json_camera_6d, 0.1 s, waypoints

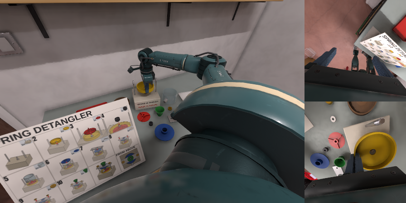R -33 -68 701, 0 75 66, -23 -64 73, 3. L -482 114 113, 0 75 66, 63 -52 58, 110. Base. Head -51 41. Camera 550, 0 -75 -66
{"right": {"position": [-0.033, -0.068, 0.701], "rotation": [-0.973, 0.148, -0.175, -0.229, -0.644, 0.730], "gripper": 0.003}, "left": {"position": [-0.482, 0.114, 0.113], "rotation": [-0.779, -0.415, 0.470, 0.627, -0.516, 0.584], "gripper": 0.110}, "base": [0.000, 0.000, 0.000], "head": [-0.893, 0.723]}

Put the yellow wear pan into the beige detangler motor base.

{"right": {"position": [-0.033, -0.060, 0.708], "rotation": [-0.973, 0.148, -0.175, -0.230, -0.645, 0.729], "gripper": 0.000}, "left": {"position": [-0.482, 0.114, 0.113], "rotation": [-0.779, -0.415, 0.470, 0.627, -0.516, 0.584], "gripper": 0.110}, "base": [0.000, 0.000, 0.000], "head": [-0.890, 0.722]}
